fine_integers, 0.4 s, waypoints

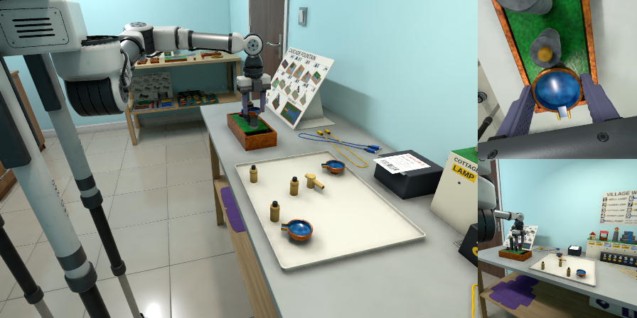R 705 217 923, 0 0 -100, 100 -7 0, 54. Base. Camera 315 -689 1262, 29 83 -48, 93 -35 -4
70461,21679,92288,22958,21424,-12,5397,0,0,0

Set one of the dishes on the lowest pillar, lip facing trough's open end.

70461,21674,92293,23061,21314,-26,6897,-50,-32,1
